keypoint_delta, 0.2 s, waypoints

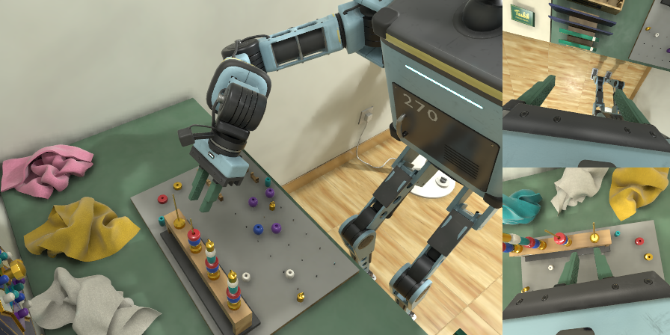R -100 597 492, -41 85 -32, -63 -1 77, 29. L 391 391 252, 0 100 0, -57 0 82, 110. Base. Camera 743, 0 72 70, 100 0 0

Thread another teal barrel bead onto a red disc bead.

R457501530510500497505500493 L500500500 B500500500
